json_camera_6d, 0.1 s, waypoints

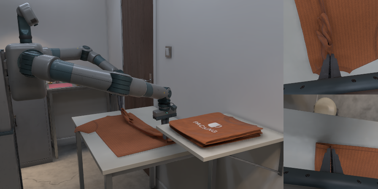R 139 243 1444, 7 97 25, -91 16 -38, 4. L -156 108 1883, 7 97 24, -91 16 -38, 3. Base. Camera 1411, -1 -97 -23
{"right": {"position": [0.139, 0.243, 1.444], "rotation": [0.411, 0.199, -0.890, -0.909, 0.162, -0.384], "gripper": 0.004}, "left": {"position": [-0.156, 0.108, 1.883], "rotation": [0.409, 0.192, -0.892, -0.910, 0.156, -0.384], "gripper": 0.003}, "base": [0.000, 0.000, 0.000]}

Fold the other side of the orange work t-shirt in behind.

{"right": {"position": [0.153, 0.226, 1.444], "rotation": [0.410, 0.196, -0.890, -0.909, 0.164, -0.383], "gripper": 0.000}, "left": {"position": [-0.128, 0.074, 1.889], "rotation": [0.411, 0.190, -0.892, -0.905, 0.203, -0.374], "gripper": 0.001}, "base": [0.000, 0.000, 0.000]}
